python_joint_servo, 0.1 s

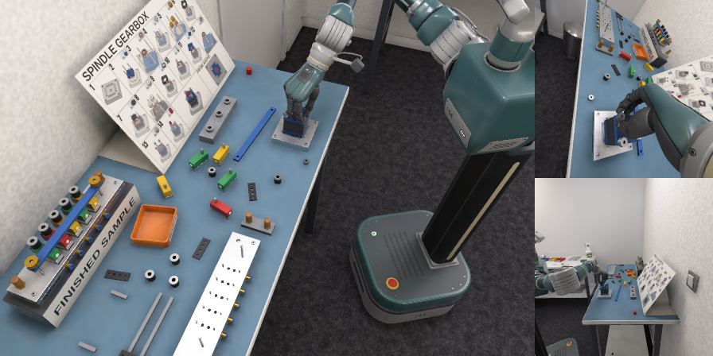R joints 123 59 -117 125 -97 52 -140, 475 -114 106, -1 1 -100, 86 51 0, 8, tips 15 34 124, 24 58 126, 6 57 125, -10 41 57, -21 41 52. Torso joints 602. Base. Camera 713 699 915, -11 -60 -79, -99 17 0
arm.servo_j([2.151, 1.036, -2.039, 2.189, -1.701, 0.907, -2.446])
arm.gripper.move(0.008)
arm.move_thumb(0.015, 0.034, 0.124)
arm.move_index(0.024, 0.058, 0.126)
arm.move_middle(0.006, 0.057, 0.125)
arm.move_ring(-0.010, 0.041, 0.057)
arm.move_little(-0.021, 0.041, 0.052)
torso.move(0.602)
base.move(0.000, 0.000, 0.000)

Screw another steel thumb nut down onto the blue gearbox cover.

arm.servo_j([2.134, 1.021, -2.017, 2.208, -1.772, 0.968, -2.277])
arm.gripper.move(0.000)
arm.move_thumb(0.015, 0.044, 0.121)
arm.move_index(0.023, 0.051, 0.124)
arm.move_middle(0.006, 0.053, 0.123)
arm.move_ring(-0.011, 0.042, 0.056)
